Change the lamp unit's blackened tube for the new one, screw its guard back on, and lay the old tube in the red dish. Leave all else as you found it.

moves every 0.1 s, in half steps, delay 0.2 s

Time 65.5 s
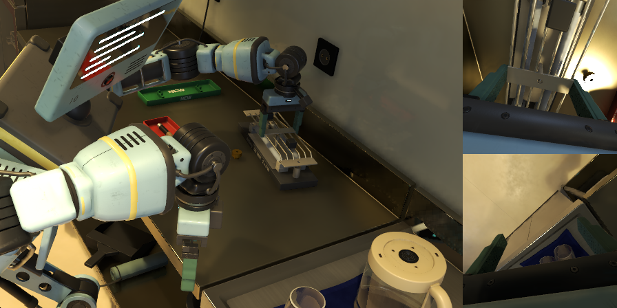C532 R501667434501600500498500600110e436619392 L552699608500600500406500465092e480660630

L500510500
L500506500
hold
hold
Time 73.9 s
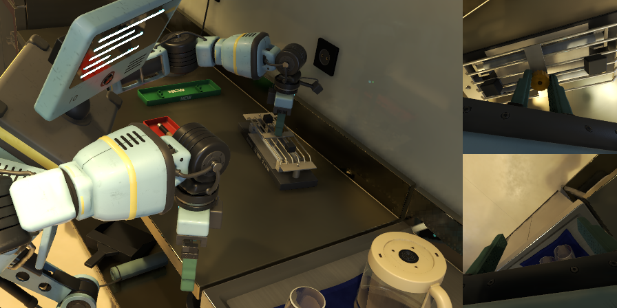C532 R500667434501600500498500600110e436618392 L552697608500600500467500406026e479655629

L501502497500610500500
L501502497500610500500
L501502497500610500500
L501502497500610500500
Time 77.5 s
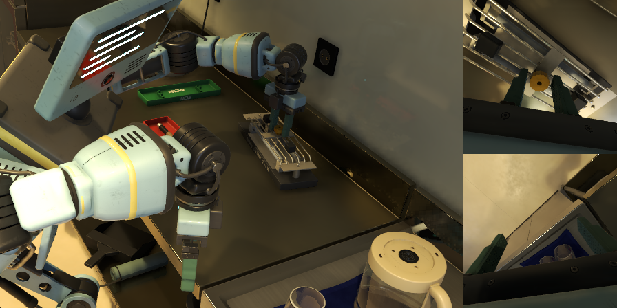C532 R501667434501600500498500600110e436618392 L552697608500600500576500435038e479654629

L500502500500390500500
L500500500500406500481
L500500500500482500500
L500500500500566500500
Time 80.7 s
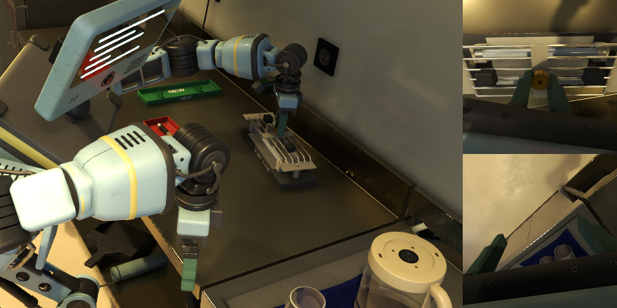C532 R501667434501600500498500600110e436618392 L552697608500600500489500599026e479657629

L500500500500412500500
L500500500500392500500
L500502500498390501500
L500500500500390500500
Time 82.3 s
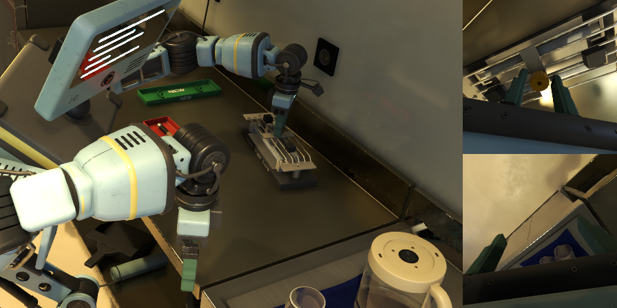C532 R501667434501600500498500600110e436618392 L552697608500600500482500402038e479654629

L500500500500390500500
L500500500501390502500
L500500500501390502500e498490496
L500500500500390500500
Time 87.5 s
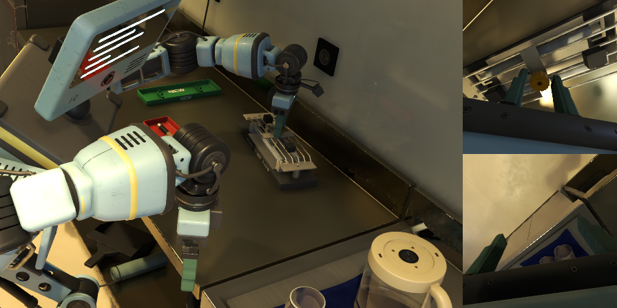C532 R501667434501600500498500600110e436618392 L552697608500600501482501402038e479654629

L500500500500390500500
L500500500500388500500
L500500500500390500500e499490498
L500500500500390500500
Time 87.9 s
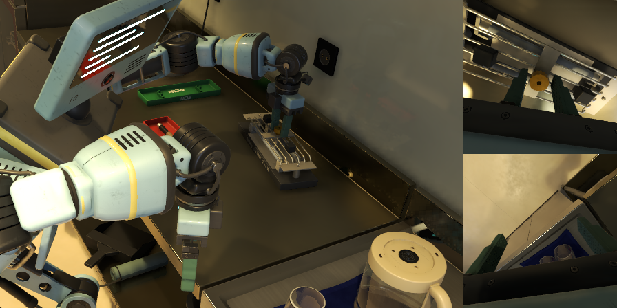C532 R501667434501600500498500600110e436618392 L552697608500600500561500421038e479654629

L500498500500390500500
L500500500500390500500
L500500500500404500481
L500502500500482500500
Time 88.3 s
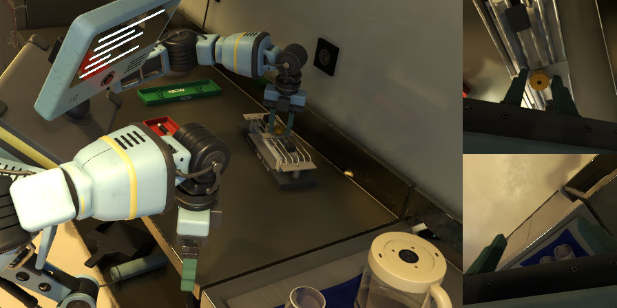C532 R501667434501600500498500600110e436618392 L552697608500600500600500503038e479653629

L500502500500566500500
L501502502500604500500
L501502502500612500500
L501502502500612500500e500498500
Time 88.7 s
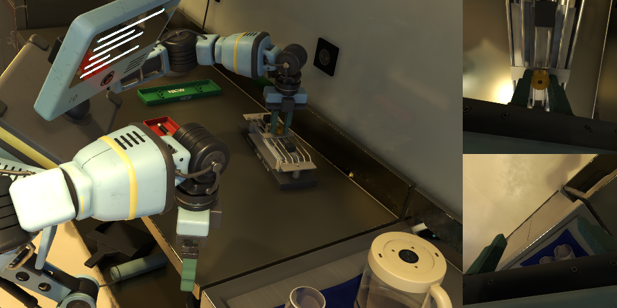C532 R500667434501600500498500600110e436618392 L552697608500600500600500509026e479653629

L503502501500612500504
L503502501500612500500
L503502501500612500500
L503502501500610500500
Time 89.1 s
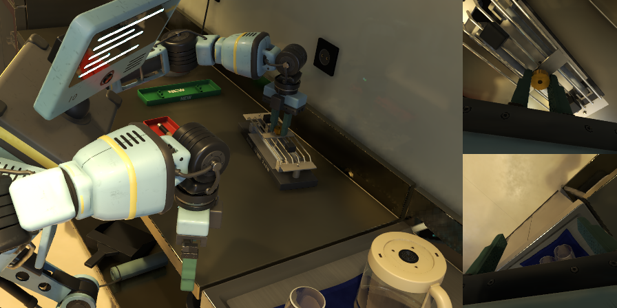C532 R500667434501600500498500600110e436618392 L552697608500600500573500432026e479654629

L504502500500610500500
L504500500500612500500
L504500500499612498500
L504500498499612498500e500500500
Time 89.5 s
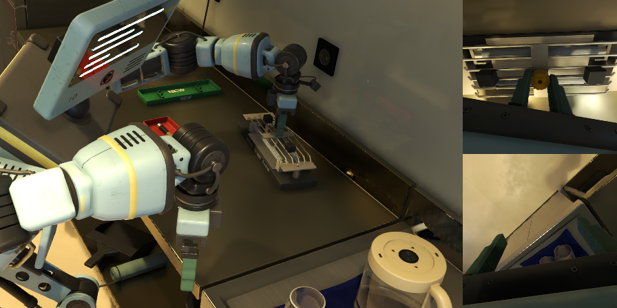C532 R500667434501600500498500600110e436618392 L551697608500600500499500400026e479655629

L504500498500612500500
L504502498500612500500
L504502498497612499500
L503500497498612501500
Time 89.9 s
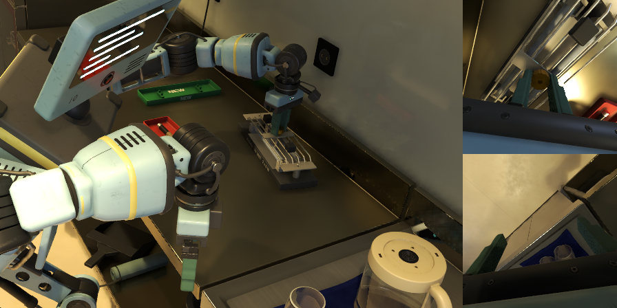C532 R500667434501600500498500600110e436618392 L552697609500600501418500443026e479656629

L503500497500612500500e498498496
L503500497500612500500
L501500497498612501500
L501500497498612501500
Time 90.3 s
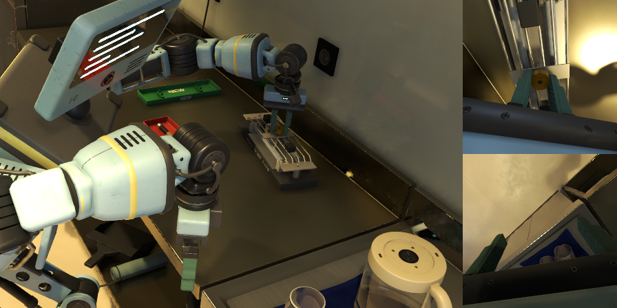C532 R501667434501600500498500600110e436618392 L552697609500600500401500512026e479656629

L501500497500612500500
L501500497500610500500
L499500498500604500500
L499500498500566500500
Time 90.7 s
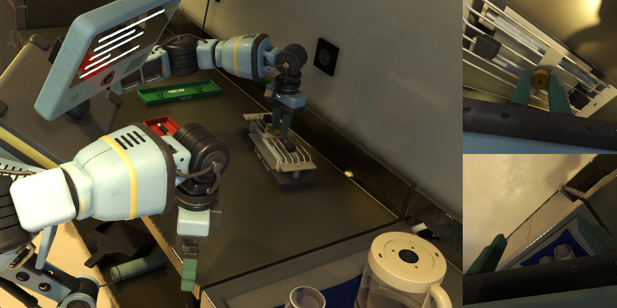C532 R501667434501600500498500600110e436618392 L552697608500600500443500582026e479657629

hold
hold
hold
L499500498500454500512e500494500
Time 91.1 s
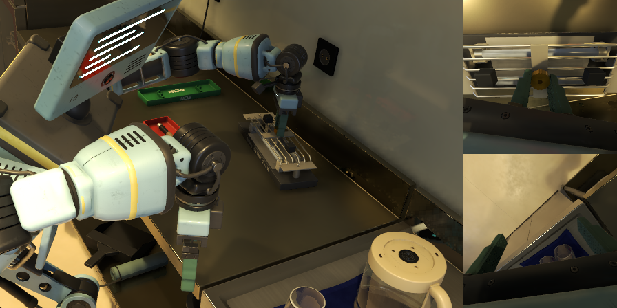C532 R501667434501600500498500600110e436618392 L552697608500600500489500599026e480658629

L499500498500406500500
L500500500500390500500
L501500502500390500500
L500500500500390500500e498494501
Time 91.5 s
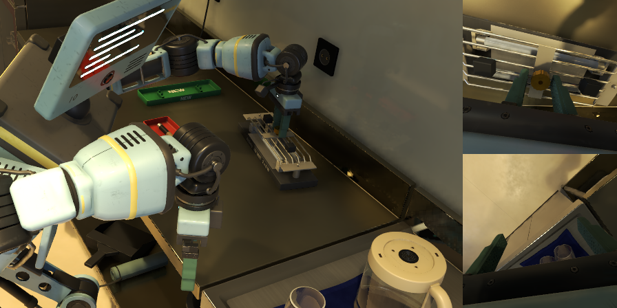C532 R501667434501600500498500600110e436618392 L552697608500600500447500585038e479657629

L500500500500388500500
L500500500500388500500
L500502500500390500500
L500500500500390500500
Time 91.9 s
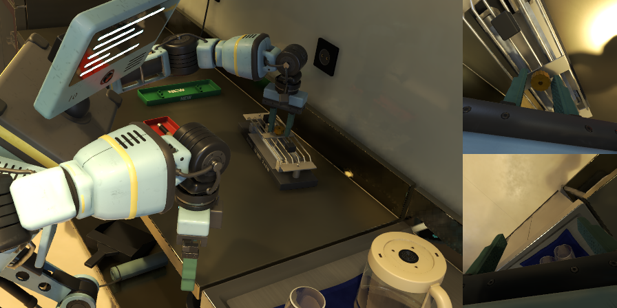C532 R501667434501600500498500600110e436617392 L552697608500600500404500528038e479656629

Re500502500 L500500500500390500500e498492501
L500500500500390500500
L500498500500390500500
L500500500500390500500
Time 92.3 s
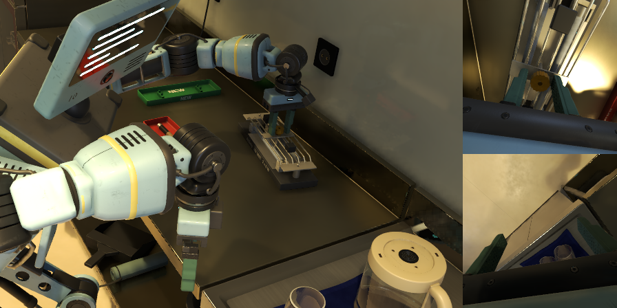C532 R501667434501600500498500600110e436618392 L552698608500600500421500439038e479655629

L500500500502390499500
L500500500502388499500
L500500500500390500500e497492499
L500500500500390500500
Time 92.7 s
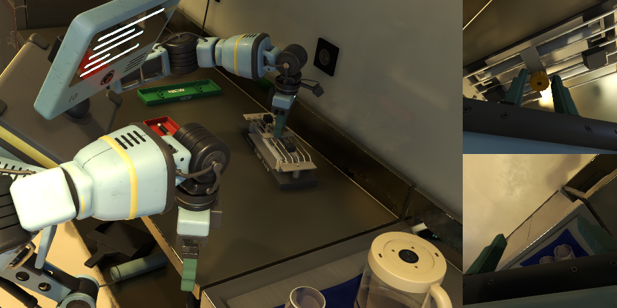C532 R501667434501600500498500600110e436618392 L552697608500600500482500402038e479655629

L500500500500390500500
L500500500500390500500
L500500500500390500500
L500500500500390500500
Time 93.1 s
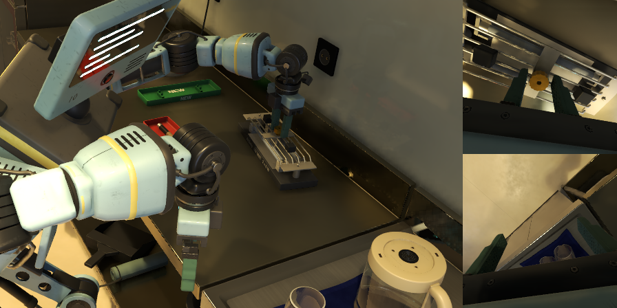C532 R501667434501600500498500600110e436618392 L552697608500600500569500428038e479654629

L500500500500388500500e499492498
L500500500500390500500
L500500500500404500481
L500500500500482500500
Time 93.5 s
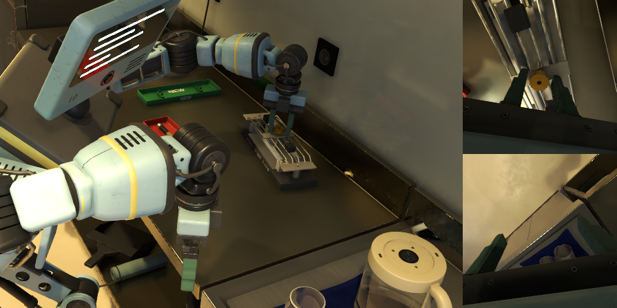C532 R501667434501600500498500600110e436619392 L552698608500600500600500503038e479653629

L500500500500564500500
L501500502500604500500
L501500502500612500500
L503500501500612500500e499496498
